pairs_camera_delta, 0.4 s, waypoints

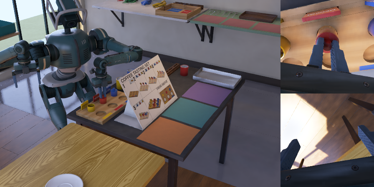R -612 -55 1797, -1 88 47, 93 -17 33, 110. L -225 12 1973, 1 88 48, 84 -27 48, 15. Base. Camera 1007, 0 -88 -47

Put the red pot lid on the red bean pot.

R: rotation rx=+0.0 ry=-0.3 rz=-0.1 | L: position x=+0 y=+0 z=+0 rotation rx=+0.0 ry=-0.3 rz=+0.8 grip=+21 | base forward=+0 left=+0 turn_left=+0.0
